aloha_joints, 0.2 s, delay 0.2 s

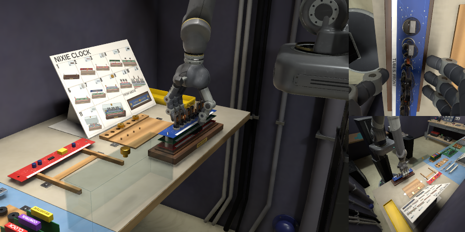R joints 8 33 5 137 -22 11 27, 417 -22 103, 2 -1 -100, 97 -25 2, 61, tips 0 -44 176, 30 41 178, 0 41 178, -30 41 178. Torso joints 890. Base. Camera 135 1078 541, 27 -89 -36, -95 -30 3
[0.144, 0.573, 0.091, 2.394, -0.384, 0.186, 0.472, 0.40, 0.000, -0.044, 0.176, 0.030, 0.041, 0.178, 0.000, 0.041, 0.178, -0.030, 0.041, 0.178, 0.890, 0.000, 0.000, 0.000]

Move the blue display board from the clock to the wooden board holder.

[0.106, 0.605, 0.053, 2.394, -0.378, 0.129, 0.502, 0.42, 0.000, -0.045, 0.176, 0.030, 0.042, 0.178, 0.000, 0.042, 0.178, -0.030, 0.043, 0.178, 0.890, 0.000, 0.000, 0.000]
